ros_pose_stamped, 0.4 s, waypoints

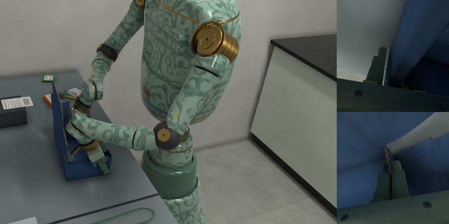R 439 -106 48, 53 -7 -85, -13 -99 0, 2. L 351 129 30, -41 5 -91, -7 -100 -2, 22. Base. Camera 731 1133 945, -44 -73 -52, -88 45 12
right_pose: {position: {x: 0.4391, y: -0.1062, z: 0.0478}, orientation: {x: 0.959, y: -0.062, z: 0.276, w: 0.019}}
right_gripper: {position: 0.0020}
left_pose: {position: {x: 0.3514, y: 0.1292, z: 0.0304}, orientation: {x: -0.977, y: 0.030, z: 0.210, w: 0.018}}
left_gripper: {position: 0.0217}
base: {forward: 0.0000, left: 0.0000, turn_left: 0.000}

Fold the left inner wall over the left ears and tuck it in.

right_pose: {position: {x: 0.4384, y: -0.1060, z: 0.0409}, orientation: {x: 0.962, y: -0.061, z: 0.266, w: 0.018}}
right_gripper: {position: 0.0000}
left_pose: {position: {x: 0.3524, y: 0.1353, z: 0.0187}, orientation: {x: -0.977, y: 0.029, z: 0.211, w: 0.032}}
left_gripper: {position: 0.0215}
